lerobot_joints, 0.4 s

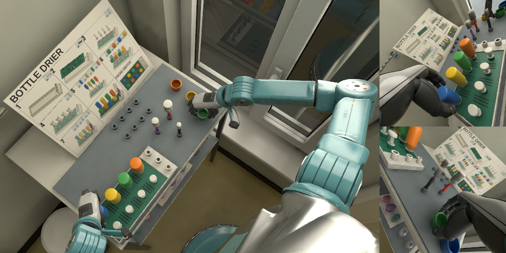R joints -10 65 -9 108 52 -37 8, 401 -397 25, 0 0 -100, 96 27 0, 32, tips 15 23 124, 21 71 125, 4 70 125. L joints 71 30 -87 106 38 -62 49, 479 40 102, 0 3 -100, -83 56 2, 54, tips 15 -12 125, 21 -81 125, 4 -81 126. Torso joints 317. Base. Camera 216 -3 1035, 18 -31 -93, -85 -53 1
{"right_j1.pos": -10.3, "right_j2.pos": 64.5, "right_j3.pos": -8.9, "right_j4.pos": 107.9, "right_j5.pos": 52.1, "right_j6.pos": -37.2, "right_j7.pos": 8.3, "right_grip.pos": 33, "right_thumb_x.pos": 15.5, "right_thumb_y.pos": 23.2, "right_thumb_z.pos": 124.2, "right_index_x.pos": 20.7, "right_index_y.pos": 70.7, "right_index_z.pos": 125.1, "right_middle_x.pos": 4.1, "right_middle_y.pos": 69.6, "right_middle_z.pos": 125.4, "left_j1.pos": 71.0, "left_j2.pos": 30.3, "left_j3.pos": -87.5, "left_j4.pos": 106.2, "left_j5.pos": 38.0, "left_j6.pos": -61.5, "left_j7.pos": 49.5, "left_grip.pos": 56, "left_thumb_x.pos": 14.9, "left_thumb_y.pos": -12.1, "left_thumb_z.pos": 124.7, "left_index_x.pos": 21.5, "left_index_y.pos": -80.5, "left_index_z.pos": 125.4, "left_middle_x.pos": 3.6, "left_middle_y.pos": -81.2, "left_middle_z.pos": 125.5, "t1.pos": 317.3, "forward.pos": 0.0, "left.pos": 0.0, "turn_left.pos": 0.0}

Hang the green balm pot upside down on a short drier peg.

{"right_j1.pos": -15.3, "right_j2.pos": 71.5, "right_j3.pos": -2.5, "right_j4.pos": 111.0, "right_j5.pos": 62.6, "right_j6.pos": -36.3, "right_j7.pos": 9.9, "right_grip.pos": 18, "right_thumb_x.pos": 15.6, "right_thumb_y.pos": 29.0, "right_thumb_z.pos": 123.1, "right_index_x.pos": 20.4, "right_index_y.pos": 67.9, "right_index_z.pos": 124.5, "right_middle_x.pos": 4.3, "right_middle_y.pos": 66.7, "right_middle_z.pos": 124.7, "left_j1.pos": 71.2, "left_j2.pos": 34.5, "left_j3.pos": -85.1, "left_j4.pos": 109.9, "left_j5.pos": 40.0, "left_j6.pos": -56.6, "left_j7.pos": 48.6, "left_grip.pos": 57, "left_thumb_x.pos": 15.0, "left_thumb_y.pos": -11.7, "left_thumb_z.pos": 124.7, "left_index_x.pos": 21.4, "left_index_y.pos": -80.9, "left_index_z.pos": 125.5, "left_middle_x.pos": 3.7, "left_middle_y.pos": -81.3, "left_middle_z.pos": 125.5, "t1.pos": 317.0, "forward.pos": 0.0, "left.pos": 0.0, "turn_left.pos": 0.0}
